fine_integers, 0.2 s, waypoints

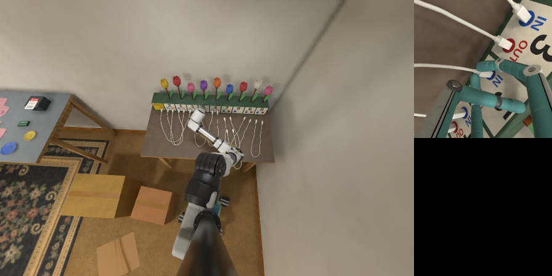R 263 -744 896, 16 -61 -78, 20 -75 63, 39, tips 0 54 154, 8 -9 195, -9 -8 195. Base. Head -72 66. Camera -11 -61 1992, 12 -39 -91, -95 -31 0
26289,-74358,89593,24432,3215,1107,3938,0,5367,15449,809,-920,19524,-921,-823,19495,0,0,0,-12604,11510

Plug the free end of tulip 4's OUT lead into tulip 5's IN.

26115,-73655,89393,24339,3200,1121,2196,0,5286,15399,155,444,19680,-71,229,19519,1,-3,0,-12607,11510
